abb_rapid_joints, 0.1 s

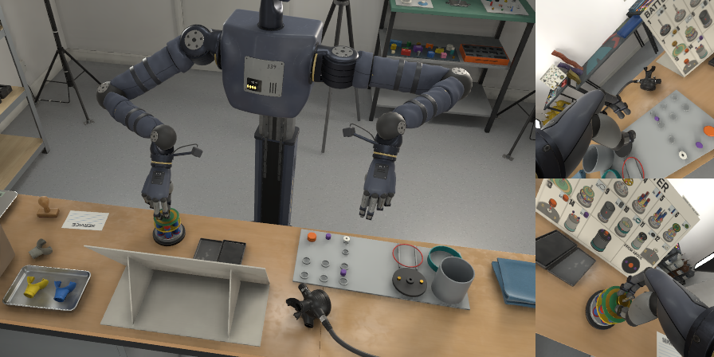R joints 43 54 -61 122 32 -72 57, 489 -190 100, 0 1 -100, 99 13 0, 15, tips 16 32 124, 25 61 125, 5 62 125, -10 43 56, -22 42 51. L joints 88 93 -88 128 66 -60 41, 440 380 234, 0 0 -100, -100 0 0, 31, tips 15 -24 125, 24 -70 126, 6 -70 125, -10 -40 66, -21 -39 59. Torso joints 830. Base. Camera 1375 335 1112, -73 -18 -66, -26 96 3
T_ROB_R: MoveAbsJ [42.7,53.6,-61.3,122.1,31.6,-72.0,57.0], vmax, fine, tool0;
T_ROB_R: g_MoveTo 15.0;
T_ROB_R: Set_thumb [16.0,31.5,124.0];
T_ROB_R: Set_index [24.8,61.0,125.2];
T_ROB_R: Set_middle [5.4,62.0,124.5];
T_ROB_R: Set_ring [-10.4,42.6,56.1];
T_ROB_R: Set_little [-22.0,41.8,51.1];
T_ROB_L: MoveAbsJ [87.7,93.5,-88.0,128.4,66.5,-60.0,41.1], vmax, fine, tool0;
T_ROB_L: g_MoveTo 30.8;
T_ROB_L: Set_thumb [15.4,-24.1,124.7];
T_ROB_L: Set_index [24.0,-69.8,125.7];
T_ROB_L: Set_middle [6.3,-70.0,125.2];
T_ROB_L: Set_ring [-10.2,-40.0,66.1];
T_ROB_L: Set_little [-21.1,-38.7,59.3];
Set_torso [829.9];
Set_base [0.0,0.0,0.0];

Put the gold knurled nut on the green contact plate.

T_ROB_R: MoveAbsJ [42.8,53.7,-61.3,121.9,31.7,-71.8,56.7], vmax, fine, tool0;
T_ROB_R: g_MoveTo 2.6;
T_ROB_R: Set_thumb [16.1,32.0,124.0];
T_ROB_R: Set_index [24.7,61.1,125.2];
T_ROB_R: Set_ring [-10.6,42.8,55.7];
T_ROB_R: Set_little [-21.6,41.8,51.3];
T_ROB_L: MoveAbsJ [87.7,93.4,-88.0,128.4,66.4,-60.1,41.2], vmax, fine, tool0;
T_ROB_L: g_MoveTo 30.4;
T_ROB_L: Set_middle [6.2,-70.0,125.2];
T_ROB_L: Set_ring [-9.8,-40.7,66.5];
T_ROB_L: Set_little [-20.8,-38.7,59.3];
